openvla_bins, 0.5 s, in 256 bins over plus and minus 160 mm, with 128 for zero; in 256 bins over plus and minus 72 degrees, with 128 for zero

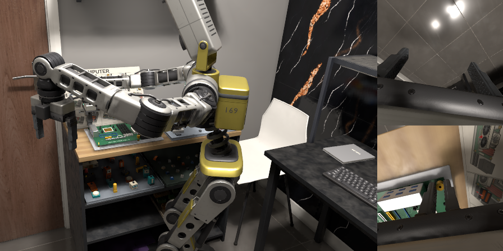R -489 -8 1748, -7 91 42, -43 -41 81, 15. L -366 38 976, -7 91 41, 89 25 -38, 110. Base. Camera 798, 7 -91 -41

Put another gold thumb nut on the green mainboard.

128 127 128 129 126 127 69 128 128 128 128 128 128 255 128 128 128
